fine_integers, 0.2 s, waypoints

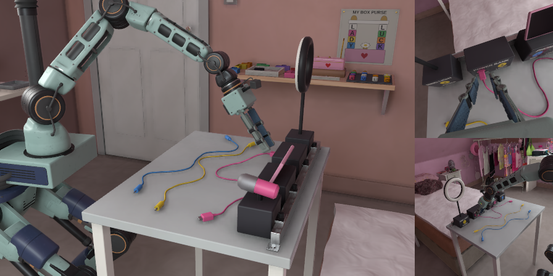R 685 125 68, 56 -10 -82, -18 -98 -1, 33. Base. Camera 799 -1041 488, -23 92 -33, 97 24 0
68544,12460,6782,29395,-2767,9181,3332,0,0,0

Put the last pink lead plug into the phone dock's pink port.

67233,11135,7914,28882,-4644,8634,3332,-7,-2,0
